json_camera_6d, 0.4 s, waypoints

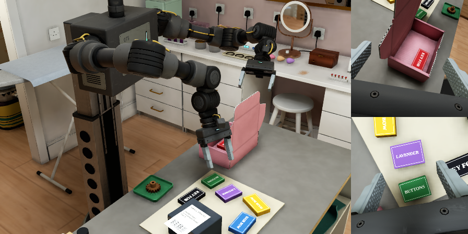R 150 145 1327, 24 97 9, -84 26 -48, 78. L 324 -126 1617, -31 82 -47, -93 -16 34, 110. Base. Camera 881, -2 -88 -47
{"right": {"position": [0.150, 0.145, 1.327], "rotation": [0.489, -0.042, -0.871, -0.838, 0.256, -0.482], "gripper": 0.078}, "left": {"position": [0.324, -0.126, 1.617], "rotation": [-0.207, -0.544, -0.813, -0.927, -0.158, 0.341], "gripper": 0.110}, "base": [0.000, 0.000, 0.000]}

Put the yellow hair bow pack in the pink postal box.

{"right": {"position": [0.239, 0.175, 1.270], "rotation": [0.351, -0.138, -0.926, -0.901, 0.219, -0.374], "gripper": 0.072}, "left": {"position": [0.324, -0.126, 1.617], "rotation": [-0.206, -0.544, -0.813, -0.927, -0.158, 0.341], "gripper": 0.110}, "base": [0.000, 0.000, 0.000]}
